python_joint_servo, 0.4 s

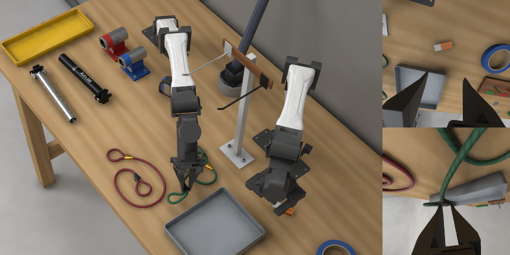R joints 59 58 42 32 93 -3, 397 250 60, 42 61 -68, -86 50 -8, 18. L joints -37 -2 102 77 91 -35, 232 466 139, 2 4 -100, -3 100 4, 75. Camera 1035 1000 1597, -40 -47 -79, -78 62 3
right.servo_j([1.038, 1.017, 0.735, 0.566, 1.622, -0.057])
right.gripper.move(0.018)
left.servo_j([-0.646, -0.032, 1.784, 1.351, 1.590, -0.614])
left.gripper.move(0.075)

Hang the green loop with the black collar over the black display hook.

right.servo_j([1.058, 1.008, 0.701, 0.354, 1.647, -0.383])
right.gripper.move(0.008)
